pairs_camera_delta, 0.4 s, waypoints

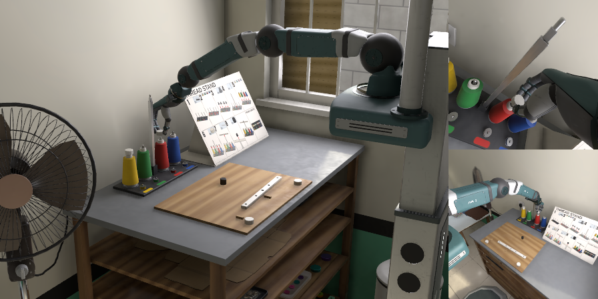R -224 -68 2204, -3 95 30, -78 -21 59, 20, tips 15 30 124, 24 66 125, 6 63 125. Base. Camera 846, 0 -94 -34

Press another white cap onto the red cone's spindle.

position x=+0 y=+18 z=+7 rotation rx=+0.1 ry=+0.1 rz=+0.0 grip=-17 thumb thumb_x=+5 thumb_y=+36 thumb_z=-16 index index_x=-3 index_y=-21 index_z=-8 middle middle_x=-1 middle_y=-17 middle_z=-8 | base forward=+0 left=+0 turn_left=+0.0
